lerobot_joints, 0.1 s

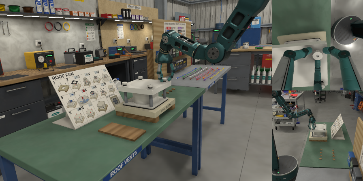R joints 31 25 89 -17 -78 -156, 484 -281 989, 0 0 -100, -55 84 0, 36, tips 0 -26 152, 22 13 152, -23 13 152. Torso joints 804. Base. Camera 382 878 1233, 22 -94 -26, -97 -21 -6
{"j1.pos": 31.2, "j2.pos": 24.9, "j3.pos": 89.5, "j4.pos": -16.5, "j5.pos": -77.9, "j6.pos": -156.3, "grip.pos": 24, "thumb_x.pos": 0.0, "thumb_y.pos": -26.4, "thumb_z.pos": 152.1, "index_x.pos": 22.3, "index_y.pos": 12.9, "index_z.pos": 151.9, "middle_x.pos": -23.2, "middle_y.pos": 13.4, "middle_z.pos": 152.1, "t1.pos": 804.0, "forward.pos": 0.0, "left.pos": 0.0, "turn_left.pos": 0.0}

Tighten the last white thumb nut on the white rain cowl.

{"j1.pos": 32.8, "j2.pos": 24.0, "j3.pos": 90.9, "j4.pos": -8.9, "j5.pos": -75.7, "j6.pos": -167.4, "grip.pos": 17, "thumb_x.pos": 0.0, "thumb_y.pos": -22.2, "thumb_z.pos": 152.6, "index_x.pos": 19.5, "index_y.pos": 11.4, "index_z.pos": 152.5, "middle_x.pos": -15.6, "middle_y.pos": 8.8, "middle_z.pos": 152.6, "t1.pos": 804.1, "forward.pos": 0.0, "left.pos": 0.0, "turn_left.pos": 0.0}
